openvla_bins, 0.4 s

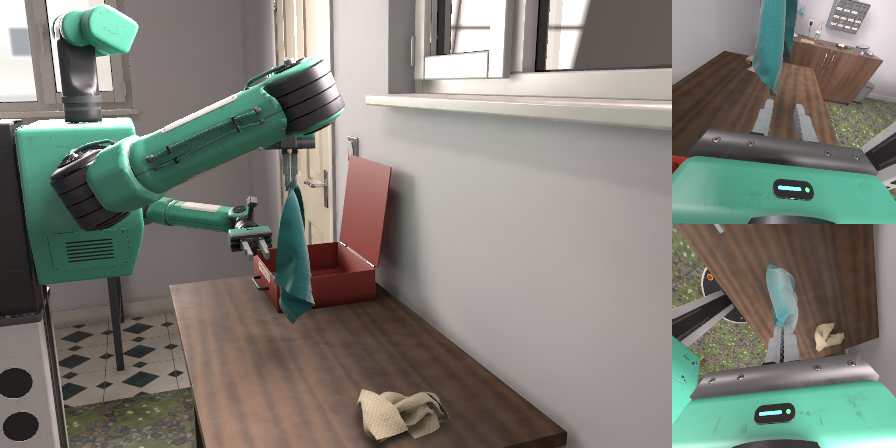R -99 -93 1313, 2 97 22, 100 -3 4, 2. L -200 80 1542, 33 41 -85, -94 9 -33, 31. Base. Camera 618, -2 -97 -23

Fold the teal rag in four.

99 126 122 129 84 117 0 128 128 128 128 128 128 71 128 128 128
